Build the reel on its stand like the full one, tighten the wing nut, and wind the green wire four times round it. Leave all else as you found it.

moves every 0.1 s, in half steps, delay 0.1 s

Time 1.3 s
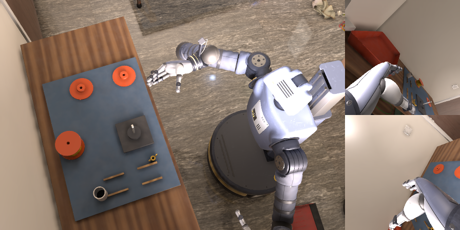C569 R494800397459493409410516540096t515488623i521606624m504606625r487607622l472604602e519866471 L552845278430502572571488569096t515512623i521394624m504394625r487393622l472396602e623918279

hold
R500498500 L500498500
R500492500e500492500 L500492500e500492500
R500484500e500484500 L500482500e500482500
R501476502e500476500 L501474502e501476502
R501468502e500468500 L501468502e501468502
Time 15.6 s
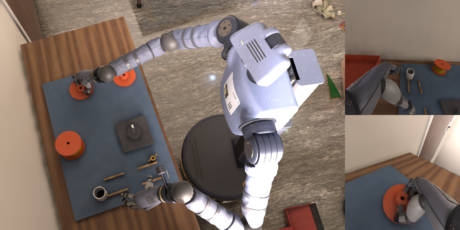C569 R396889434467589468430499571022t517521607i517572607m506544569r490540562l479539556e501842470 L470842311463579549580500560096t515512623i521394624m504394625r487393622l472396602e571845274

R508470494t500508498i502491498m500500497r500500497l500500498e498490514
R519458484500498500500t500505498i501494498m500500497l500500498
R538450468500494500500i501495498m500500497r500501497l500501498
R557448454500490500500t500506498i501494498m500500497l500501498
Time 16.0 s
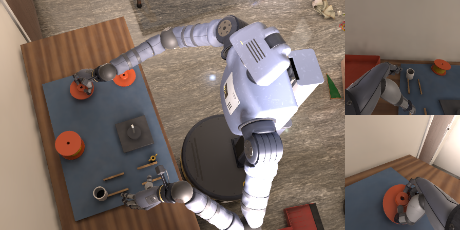C569 R400881430468589468428499570022t517521607i517572608m506544565r490540559l479539554e502841474 L469842311463579549580500560096t515512623i521394624m504394625r487393622l472396602e571845274

R565446446500488500500t500507498i501493498m500501498
R566446443499488498500t500508498i501492497r499501499l500501498
R567446442499488498500t500509498i501491497m500501499r499501499
R569448441499488498500t500510497i501490496l500501499e500500504
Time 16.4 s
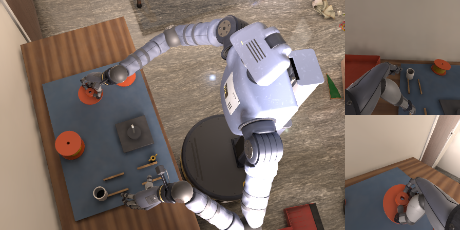C569 R415869418471589465422499563023t516521607i517572608m506545563r490541557l478541551e504842476 L469842311463579549580500560096t515512623i521394624m504394625r487393622l472396602e571845274

R569448441499488498500t501510497r500501499e496498500
R567446442500486500500e496498491
R568450439500486500500r500501499e495500485
R570458439499486498500e492504479
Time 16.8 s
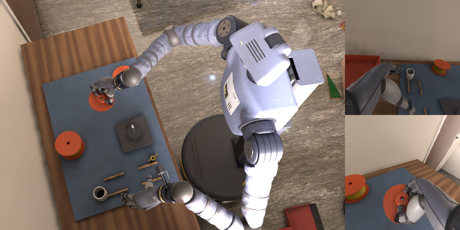C569 R430858405474589462417499555023t517521607i517572608m506545563r490542556l478541551e503842475 L469842311463579549580500560096t515512623i521394624m504394625r487393622l472396602e571845274

R572474438497484499500e497510479
R575490434499480498500e502514477
R575498436499480498500e505516473
R574502437500482500500e505516473
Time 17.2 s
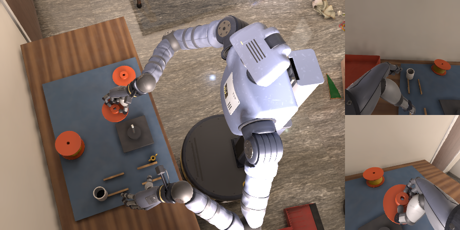C569 R447854390480589458410500544023t517521607i517572608m506545563r490543556l478541551e503845470 L469842311463579549580500560096t515512623i521394624m504394625r487393622l472396602e571845274

R566508443500486500500e505516473
R555510453499490498500
R538508468
R523506480
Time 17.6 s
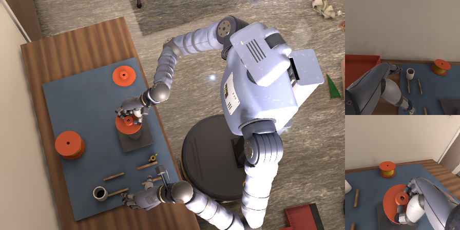C569 R459856380484589457407501537023t517521607i517572608m506545563r490543556l478541551e504848463 L469842311463579549580500560096t515512623i521394624m504394625r487393622l472396602e571845274

R513504489
hold
hold
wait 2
R498506501497500499500
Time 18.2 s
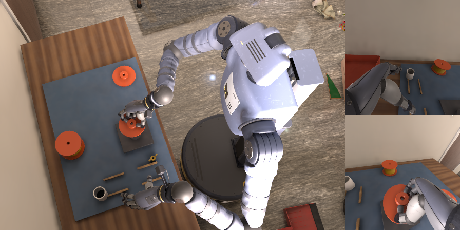C569 R460857378484589457407501537023t517521607i517572608m506545563r490543556l478541551e505849462 L469842311463579549580500560096t515512623i521394624m504394625r487393622l472396602e571845274

R498514501
R498518501
R500518500
R500518500
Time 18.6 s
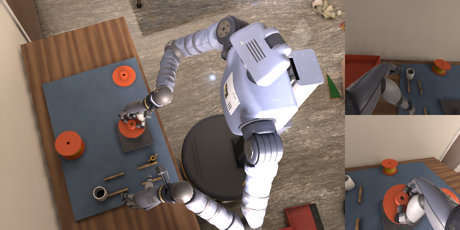C569 R460860378484588456407502537023t517521607i517572608m506545563r490543556l478541551e506850463 L469842311463579549580500560096t515512623i521394624m504394625r487393622l472396602e571845274

R500522500
R500540500
R500556500e519510515
R500568500e521512514
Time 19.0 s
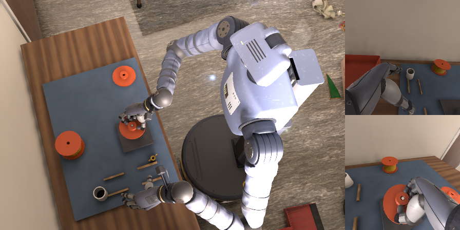C569 R460867378484588456407502537023t517521607i517572607m506545563r490543556l478541551e510852465 L470842311463579549580500560096t515512623i521394624m504394625r487393622l472396602e571845274

R498572501e524514513
R498558501
R498536501
R500518500
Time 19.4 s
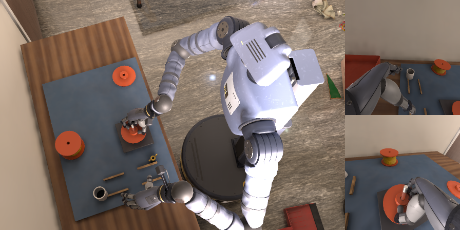C569 R460880378484588456407502537023t517521607i517572607m506545563r490543556l478541551e514855467 L470842311463579549580500560096t515512623i521394624m504394625r487393622l472396602e571845274

hold
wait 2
Lr500502500
Li501500500m501500500r500520501l501508504
Li502500500r501552487l503537506
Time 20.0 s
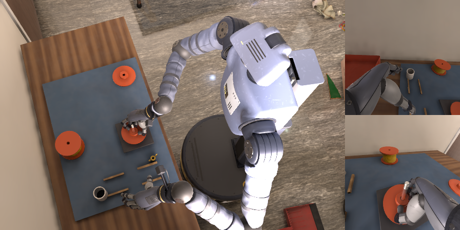C569 R460882378484588456407501537023t517521607i517572607m506545563r490543556l478541551e514855467 L470842311463579549580500560096t515512623i521394624m504394625r487395622l472396602e571845274

Lm502500500r502563458l507561486
Li502500500r502544447l507555457
Lr502516459l505528452
Lr501502485l501504471
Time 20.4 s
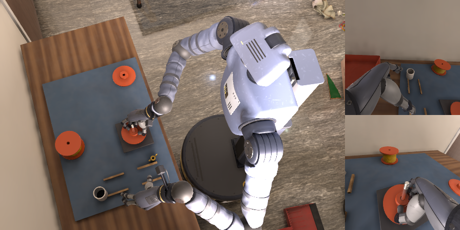C569 R460882378484588456407502537023t517521607i517572607m506545563r490543556l478541551e514855467 L470842311463579549580500560096t515512623i523395624m506394625r489460577l480461578e571845274

Ll500499493
Rt500508498i501493498 L497500499t500496501i500507501m500504500r500499497l500500497
Rt500503499i500497499 L484510499501496502500t500489501i500508501m500511500l500500498
Rt500499500i500501500 L465520497501488502500t500490501i500507501r500499497
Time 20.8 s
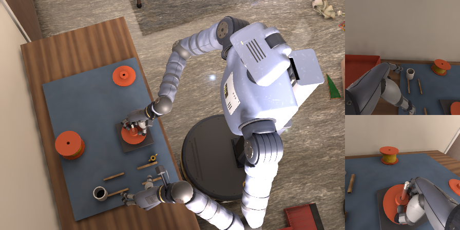C569 R460882378484588456407502537023t517521607i517572607m506545563r490543556l478541551e514855467 L469842311463579549580500560096t515510624i524399625m506396625r490460568l479461561e570846275

Rt500497500i500502500 L445532496501482502500i500504500m500505500
R499498503t499496500i499503500 L428542495503478501500t500497500m500501500
R501484506t499496501i500504500 L423546493503476501500t500499500m500501500
R504466512t499495503i499506503m500499505r500500503l500500503 L423546493501474502500
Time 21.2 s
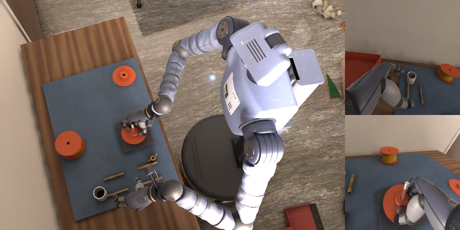C569 R460881379484588456407502537028t516517607i516575607m506545563r490543556l478541551e514854467 L455850310456578545570500571082t515501624i524405625m506404625r490460566l479461560e560852284

R505448520m500499506r500499504l500499503 L424546495499474503500t500501500
R507434528m500500506r500498507l501498506e483480520 L427544496499476503500
R503432538498500501500m500500506r500499504l500499504e483476533 L440536496501480502500
R496438551496498502500m500500505r500501504l500500503 L456526497501484502500
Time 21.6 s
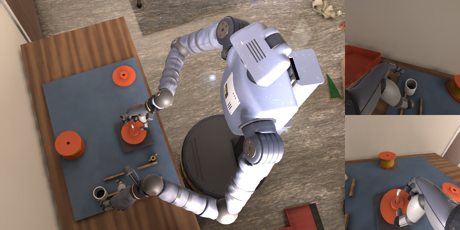C569 R461869384484588455407501537034t516513610i515580610m506544569r490541561l478540556e511851472 L439860309448577536557500582082t515502624i524405625m506405625r490460566l479461560e549856295

R489446568496498500500m500499504r500500502l500500502 L479512497
R484452581494498501500r500500502
R483458591493498504500m500500501e527454596 L500500500
R480460595491498504500r500499501l501500501e534444601
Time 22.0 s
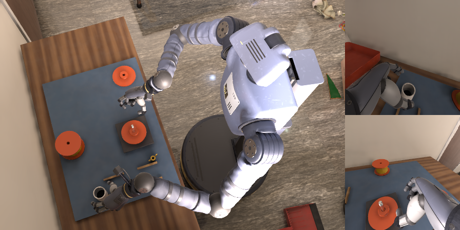C569 R459857399483586452406502535034t516513610i515580610m506543574r490541564l478540558e514843489 L434862308445577534552500585082t515502624i524405625m506405625r490460566l479461560e547857297

R476460597491498504500r500499501e543436599
R476462597491498504500e549428594
R476460597491498504500r500500501l500499501
R479462593491498504500
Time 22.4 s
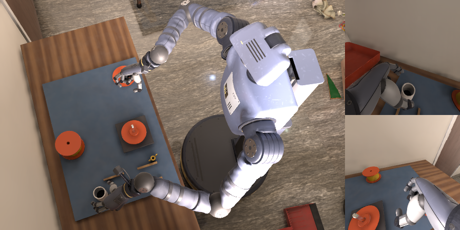C569 R454848421481582446406501534034t516513610i515580610m506544574r490540565l479540559e525827510 L434862309445577534552500585082t515502624i524405625m506405625r490460566l479461560e547857297

R482468576493498504500
R486478554
R493488526498500501500
hold
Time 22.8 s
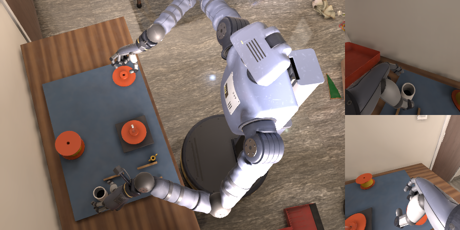C569 R450842436480579442406500533034t516513610i515580610m506544574r490540566l478539560e532814519 L434862309445577534552500585082t515502624i524405625m506405625r490460566l479461560e547857297

R500500500
hold
hold
L498508501
L495518503
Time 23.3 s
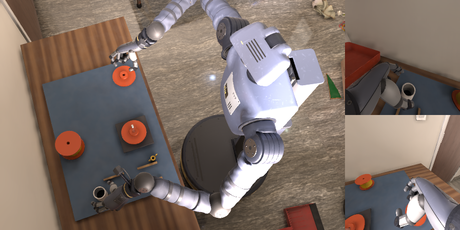C569 R450842436480579442406500533034t516513610i515580610m506544574r490540566l478539560e533814519 L434863308445577533552500585082t515502624i524405625m506405625r490460566l479461560e547857297

L491528504
L489536505e501504506
L490540507e501504506
L489538505
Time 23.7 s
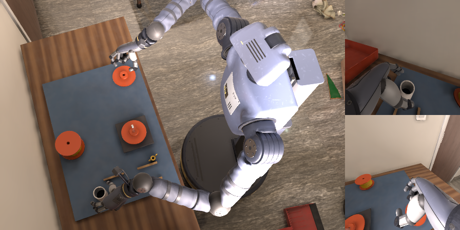C569 R450842436480579442406500533034t516513610i515580610m506544574r490540566l478539560e533814519 L432870310445577534552500585082t515502624i524405625m506405625r490460566l479461560e548858299

L487538506
L487538506
L492532506
L496522504
